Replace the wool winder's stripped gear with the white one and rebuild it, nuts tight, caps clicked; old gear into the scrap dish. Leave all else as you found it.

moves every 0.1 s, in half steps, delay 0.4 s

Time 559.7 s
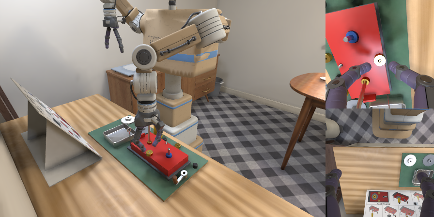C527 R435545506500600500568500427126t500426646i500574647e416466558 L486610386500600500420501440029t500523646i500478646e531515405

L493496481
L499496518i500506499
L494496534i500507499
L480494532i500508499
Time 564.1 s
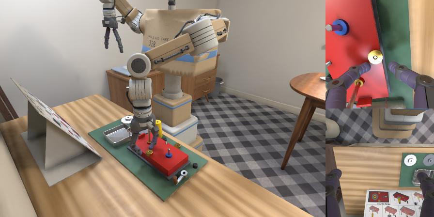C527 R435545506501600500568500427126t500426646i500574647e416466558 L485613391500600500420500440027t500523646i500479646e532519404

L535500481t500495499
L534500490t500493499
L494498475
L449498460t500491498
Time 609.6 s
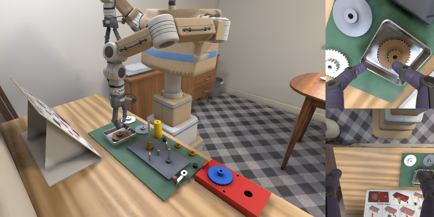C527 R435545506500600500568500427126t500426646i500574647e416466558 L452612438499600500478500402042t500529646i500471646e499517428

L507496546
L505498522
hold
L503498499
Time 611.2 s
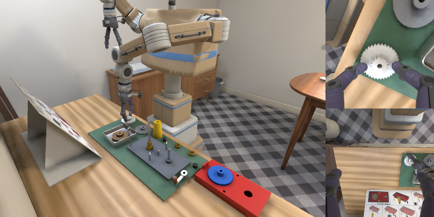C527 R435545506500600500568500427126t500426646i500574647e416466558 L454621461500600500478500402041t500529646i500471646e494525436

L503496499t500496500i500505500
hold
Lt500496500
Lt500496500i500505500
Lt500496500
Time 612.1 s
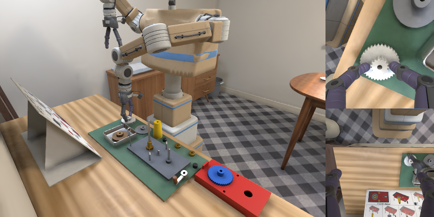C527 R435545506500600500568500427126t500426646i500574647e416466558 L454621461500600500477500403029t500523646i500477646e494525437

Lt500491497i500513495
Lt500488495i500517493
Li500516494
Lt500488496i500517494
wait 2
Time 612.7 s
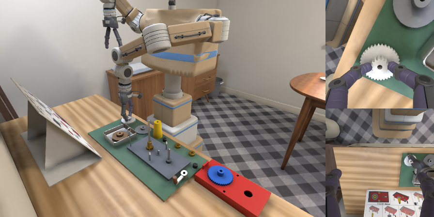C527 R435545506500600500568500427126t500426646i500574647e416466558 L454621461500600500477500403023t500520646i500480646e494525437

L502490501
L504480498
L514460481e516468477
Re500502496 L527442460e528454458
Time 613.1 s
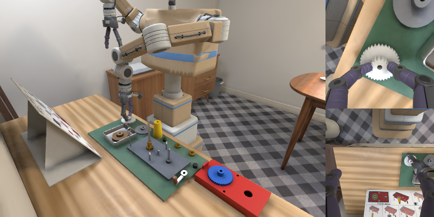C527 R435545506500600500568500427126t500426646i500574647e416466558 L454621461500600500477500403023t500520645i500481646e494525437

Re499502495 L536436445e539452447
L541438436e547454446
L544440431e555454444
L547440430
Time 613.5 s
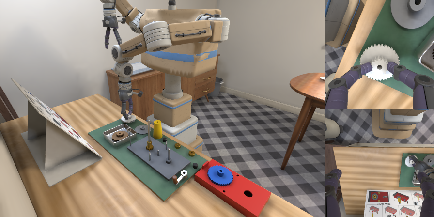C527 R435545507500600500568500427126t500426646i500574647e416466558 L456615458500600500477500403023t500520646i500480646e497518431

L545444429
L545446429
L545448429e563452470
L546450428e560450478
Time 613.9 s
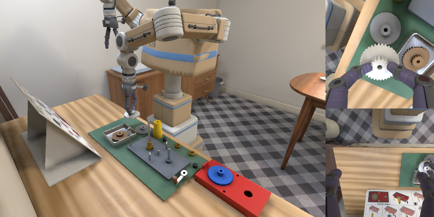C527 R435545506500600500568500427126t500426646i500574647e415466558 L464602443499600500477500403023t500520646i500480646e509508419

L547450426e562462479
L547454426500498500500e561474481
L548458424e556480485
L548462424e551482489
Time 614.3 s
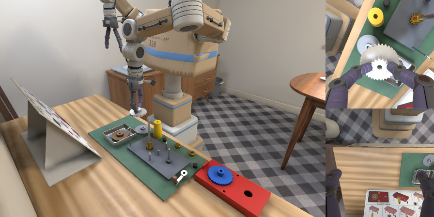C527 R435545506500600500568500427126t500426646i500574647e415466558 L474591427500600500477500403023t500520646i500480646e523499412

L548470424
L547480426
L540504438
L527532460
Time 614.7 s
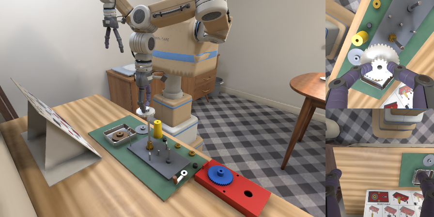C527 R435545506500600500568500427126t500426646i500574647e415466558 L484581410499600501478500402023t500520646i500480646e537493408

L514558481
L504574498
L501580503
L500578504
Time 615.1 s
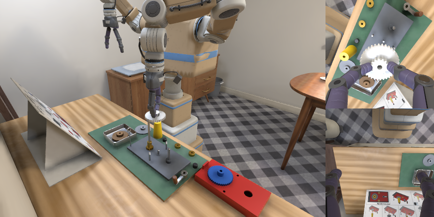C527 R435545506500600500568500427126t500426646i500574647e415466558 L493581395499600501478501403023t500520646i500480646e544495405

L500562504
L501542503
L501520503
hold
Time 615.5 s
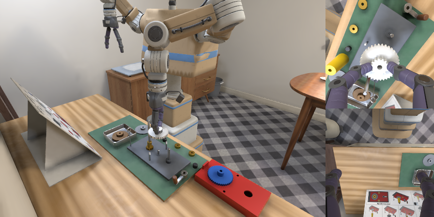C527 R435545506500600500568500427126t500426646i500574647e415466558 L494598393500600501478501402023t500520646i500480646e542505403

hold
L501496503
hold
hold
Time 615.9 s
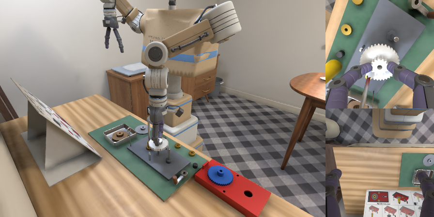C527 R435545506500600500569500427126t500426646i500574647e415466558 L494606393500600500478500403023t500520646i500480646e541509402

L500496504
L499496506
hold
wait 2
L501508503
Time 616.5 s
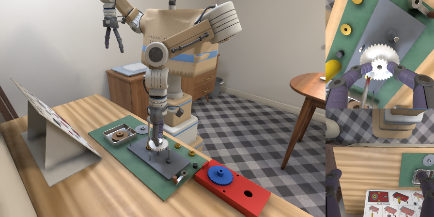C527 R435545506500600500568500427126t500426646i500574647e415466558 L494606394500600500478500402023t500520646i500480646e541509402

L501520503
L501524503
L502522501
L502516501
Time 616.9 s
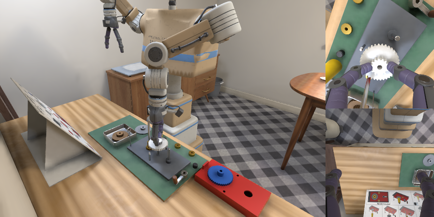C527 R435545506500600500568500427126t500426646i500574647e415466558 L494607394500600500478500402023t500520646i500480646e541510402

L501510503
L501510503
L501512503
L501516503
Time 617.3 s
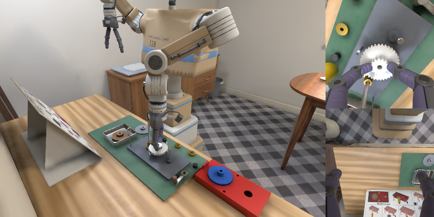C527 R435545506500600500568500427126t500426646i500574647e415466558 L494613394500600500478500402023t500520646i500480646e539513402

L501518503
L501510503
L501502503
hold
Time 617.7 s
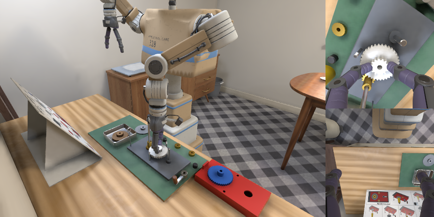C527 R435545506500600500568500427126t500426646i500574647e415466558 L494616394500600500478500402023t500520646i500480646e539516402

hold
Lt500494498i500509498
Lt500499500i500501500
Lt500502500i500498500
Lt500504500i500496500
Lt500508500i500493500
Lt500508500i500493500
Lt500505500
Lt500501500i500498500
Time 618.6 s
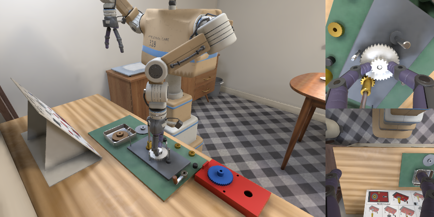C527 R435545506500600500568500427126t500426646i500574647e415466558 L494618394500600500478500402026t500522646i500478646e538517402

L502490501
L502480501
L511460497
L528436489
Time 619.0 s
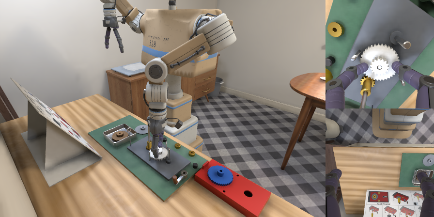C527 R435545506500600500568500427126t500426646i500574647e415466558 L494618394500600500478500402041t500529646i500472646e538517402

L552432476
L576448464501502498500e570482493
L589466454
L593478451
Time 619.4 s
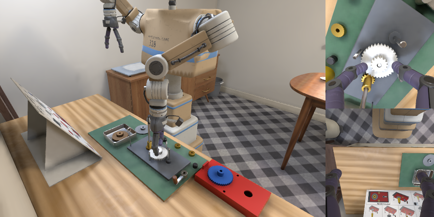C527 R435545506500600500568500427126t500426646i500574647e415466558 L495612393500600500478500402041t500529646i500472646e543512401

L597488452
L597494452
L595500452
L595504452
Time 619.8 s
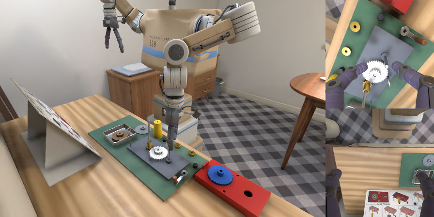C527 R435545506500600500568500427126t500426646i500574647e415466558 L512602383500600500477500403041t500529646i500472646e560509400

L587510457
L566512468
L540510480497500498500
L518504494
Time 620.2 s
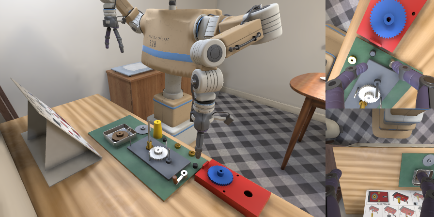C527 R435545506500600500568500427126t500426646i500574647e415466558 L533602372500600501477501403041t500529646i500472646e574511402

L503498502
hold
hold
L498510503
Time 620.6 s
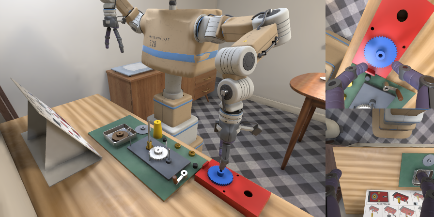C527 R435545506500600500568500427126t500426646i500574647e415466558 L545605365500600500477500403041t500529646i500472646e578513403

L498524503
L501536503500498500500e490526494
L501540503e490534497
L501534503
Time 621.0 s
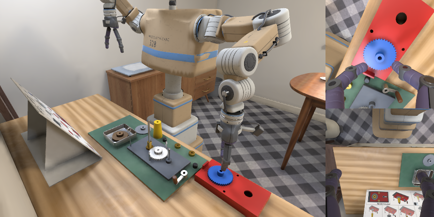C527 R435545506500600500568500427126t500426646i500574647e415466558 L545606365500600500477500403041t500529646i500472646e578513402

L501520503
L500508504
hold
hold
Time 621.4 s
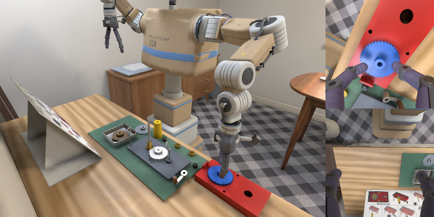C527 R435545506500600500568500427126t500426646i500574647e415466558 L545615365501600500478500403041t500529646i500472646e576519402

hold
Lt500496500i500505500
hold
Lt500496500
Lt500496500i500504500
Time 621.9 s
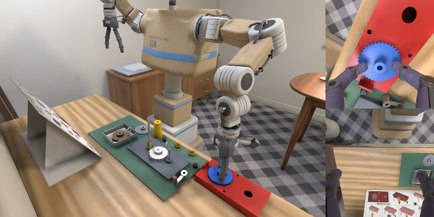C527 R435545506500600500568500427126t500426646i500574647e415466558 L545616365500600500478500403041t500529646i500472646e576520402

Lt500496500i500504500
Lt500496500i500504500
Lt500496500i500504500
Lt500496500i500504500
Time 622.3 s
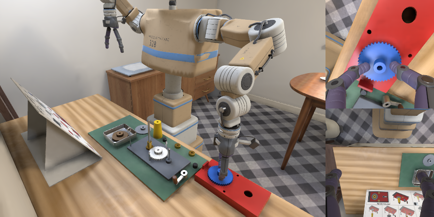C527 R435545506500600500568500427126t500426646i500574647e415466558 L545616365500600500478500403031t500524646i500477646e576520402

Lt500496500i500504500
Lt500496500i500504500
Lt500498499i500503499
Lt500494497i500510496
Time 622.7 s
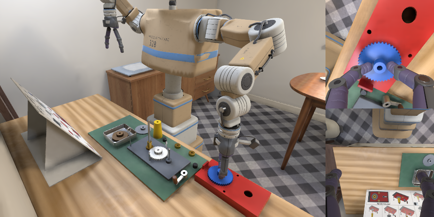C527 R435545506500600500568500427126t500426646i500574647e415466558 L545616365500600500478500403020t500518646i500482646e576520402

Lt500489496i500517493
Lt500488495i500518492
Li500518493
Lt500488495
hold
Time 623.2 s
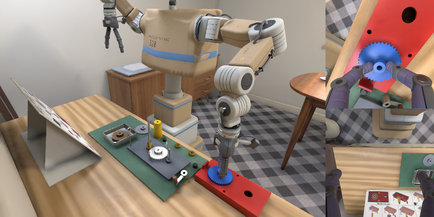C527 R435545506500600500568500427126t500426646i500574647e415466558 L545616365500600500478500403017t500517645i500483646e576520402

hold
L501488503
L497476505
L479456511
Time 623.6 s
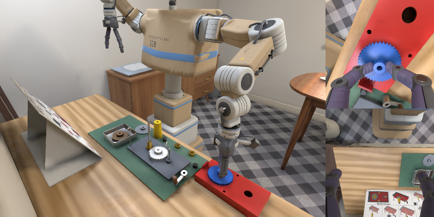C527 R435545506500600500568500427126t500426646i500574647e415466558 L545616365500600500478500403016t500516645i500484646e576520402

L460438520
L435442530
L415454540
L406468543
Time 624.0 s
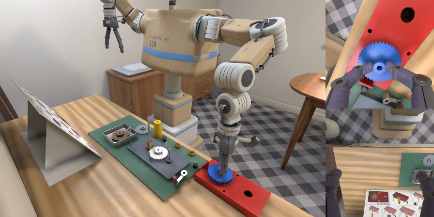C527 R435545506500600500568500427126t500426646i500574647e415466558 L544612366500600500478500402016t500516645i500484646e577518402

L405478545
L404486547502502501500e426482495
L409490543e418480500
L423490538
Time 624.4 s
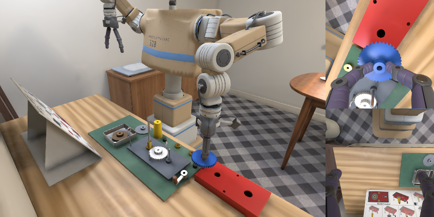C527 R435545506500600500568500427126t500426646i500574647e415466558 L527602373500600499478499403016t500516645i500484646e569513401

L446494528
L471498517
hold
L501496503
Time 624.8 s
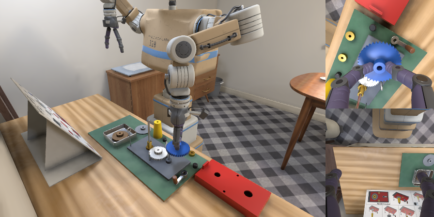C527 R435545506500600500568500427126t500426646i500574647e415466558 L507600382500600500477500403016t500516645i500484646e554510400

hold
hold
L501502503
L501508503500498500500
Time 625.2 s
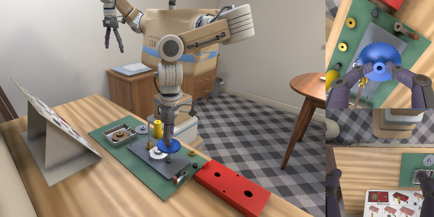C527 R435545506500600500569500427126t500426646i500574647e415466558 L504600384500600500477500403016t500516645i500484646e551510400

L501510503
L501510503
L501510503
L501510503
L501518503
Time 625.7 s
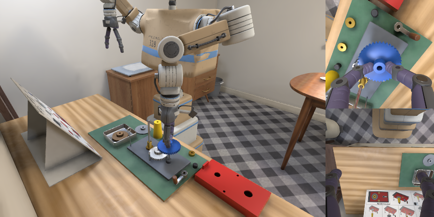C527 R435545506500600500568500427126t500426646i500574647e415466558 L504602384500600500478500403016t500516645i500484646e550511400

L501528503
L501534503
L501536503
L500528504
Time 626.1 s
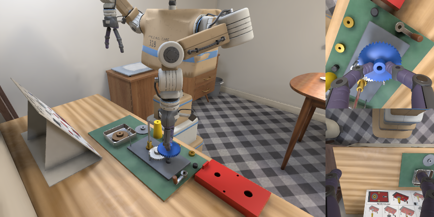C527 R435545506500600500568500427126t500426646i500574647e415466558 L504605384500600500478500403016t500516645i500484646e550514400

L501516503
L501506503
hold
hold
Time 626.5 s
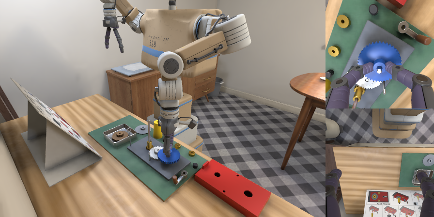C527 R435545506500600500568500427126t500426646i500574647e415466558 L504613384500600501478501403016t500516645i500484646e548518400

hold
L501496503t500494498i500509497
Lt500499500i500501500
Lt500502500i500498500
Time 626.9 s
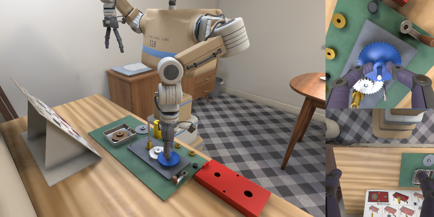C527 R435545506500600500568500427126t500426646i500574647e415466558 L503615384500600500478500403016t500516645i500483646e548519400

Lt500504500i500496500
Lt500511500i500490500
Lt500523500i500478500
Lt500531500i500469500
Lt500536500i500463500
Lt500527500i500470500
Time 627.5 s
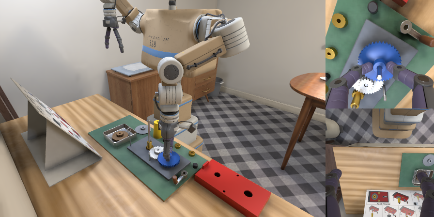C527 R435545506500600500568500427126t500426646i500574647e415466558 L503615384500600500478500403026t500522646i500479646e548519400

Li500482499
Lt500506499
Lt500502500
hold
